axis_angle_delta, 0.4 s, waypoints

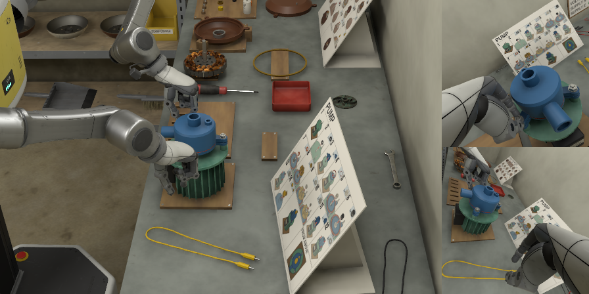R 582 -327 225, 0 0 -100, 71 70 0, 9, tips 16 32 134, 17 69 136, 7 47 81, -11 44 71. L 557 17 171, 0 -12 -99, -100 0 0, 0, tips 17 -39 133, 17 -63 134, 7 -47 71, -11 -44 62. Base. Camera 798 -1569 1246, -7 80 -59, 100 6 -4

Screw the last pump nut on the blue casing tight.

right position: 0.0 -0.1 0.0; rotation: -0.17 -0.19 -0.97 0.4; gripper: 0.9; thumb: 0.0 0.0 0.0; index: 0.1 0.1 0.0; middle: 0.0 0.0 0.0; ring: 0.0 0.0 -0.1
left position: -0.1 -0.1 0.0; rotation: -0.02 0.00 1.00 24.0; gripper: 0.2; thumb: 0.0 0.2 0.0; index: 0.1 -0.2 0.0; middle: 0.0 0.0 0.2; ring: 0.0 0.1 0.2
base: 0.0 0.0 0.0
